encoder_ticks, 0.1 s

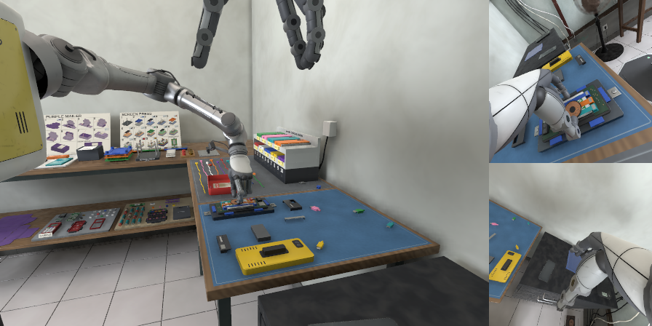R joints 94 53 -54 116 -105 101 -100, 514 -68 409, 0 0 -100, 100 0 0, 104, tips 9 -10 133, 25 112 135, 7 113 135, -11 113 131. L joints 39 83 -62 107 120 -46 -63, 490 390 37, -8 -5 -100, -26 97 -3, 27, tips 15 -21 122, 17 -81 124, 7 -47 80, -11 -44 71. Torso joints 744. Base. Camera 491 -381 364, 4 97 -25, 100 -4 -2
3121,2646,1437,3368,858,3201,906,104,9,-10,133,25,112,135,7,113,135,-11,113,131,2492,2995,1344,3265,3418,1527,1336,27,15,-21,122,17,-81,124,7,-47,80,-11,-44,71,744,0,0,2048

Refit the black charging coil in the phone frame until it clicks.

3121,2646,1437,3368,858,3201,906,104,9,-10,133,25,112,135,7,113,135,-11,113,131,2494,2995,1342,3266,3416,1518,1339,21,16,-26,122,18,-75,124,7,-47,80,-11,-44,71,744,0,0,2048
